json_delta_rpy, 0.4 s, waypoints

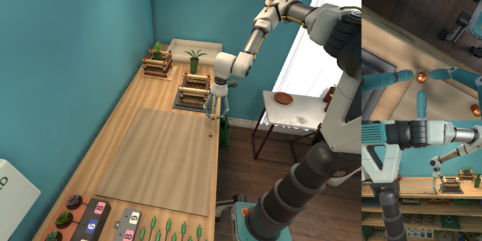R 345 -329 37, -1 0 -100, 7 100 0, 30, tips 0 -22 199, 19 11 199, -19 11 199. Base. Camera 461 407 721, 5 -70 -71, -99 -10 3

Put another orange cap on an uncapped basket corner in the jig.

{"arm": {"position": {"x": -0.2, "y": 0.4, "z": -11.1}, "rotation": {"roll": 0.1, "pitch": -0.1, "yaw": 0.0}, "thumb": {"thumb_x": 0.0, "thumb_y": -0.1, "thumb_z": 0.0}, "index": {"index_x": 0.1, "index_y": 0.0, "index_z": -0.1}, "middle": {"middle_x": -0.1, "middle_y": 0.0, "middle_z": -0.1}}, "base": {"forward": 0.1, "left": -0.1, "turn_left": 0.0}}
